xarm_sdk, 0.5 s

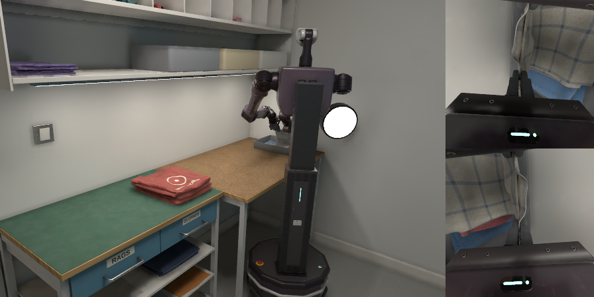R 634 -54 950, 60 -40 -69, 58 -38 72, 3. L 697 41 951, 61 -40 -69, -57 38 -73, 4. Base. Camera -1872 362 1517, 96 4 -28, 5 -100 3
right.set_servo_cartesian([634.2, -53.9, 949.9, 133.6, 0.1, 56.7])
right.set_gripper_position(25)
left.set_servo_cartesian([697.0, 40.7, 950.7, -133.4, 0.1, -123.4])
left.set_gripper_position(30)
base.move(0.0, 0.0, 0.0)

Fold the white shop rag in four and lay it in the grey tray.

right.set_servo_cartesian([602.3, -36.1, 918.1, 143.6, 0.1, 56.4])
right.set_gripper_position(11)
left.set_servo_cartesian([664.8, 58.7, 918.8, -143.1, 0.1, -123.4])
left.set_gripper_position(25)
